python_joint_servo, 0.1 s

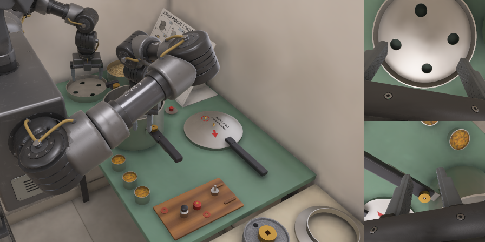R joints 108 -4 -103 110 -70 12 154, 400 21 197, 0 0 -100, -76 65 0, 35. L joints 104 70 -126 105 -74 -12 19, 404 566 84, -1 24 -97, 96 -27 -8, 101. Torso joints 744. Base. Camera -13 -851 988, 42 66 -62, 85 -52 3
right.servo_j([1.893, -0.068, -1.803, 1.916, -1.227, 0.217, 2.687])
right.gripper.move(0.035)
left.servo_j([1.806, 1.214, -2.204, 1.837, -1.300, -0.218, 0.331])
left.gripper.move(0.101)
torso.move(0.744)
base.move(0.000, 0.000, 0.000)

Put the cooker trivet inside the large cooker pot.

right.servo_j([1.885, -0.070, -1.810, 1.914, -1.224, 0.208, 2.686])
left.servo_j([1.748, 1.198, -2.202, 1.811, -1.265, -0.251, 0.594])
torso.move(0.749)
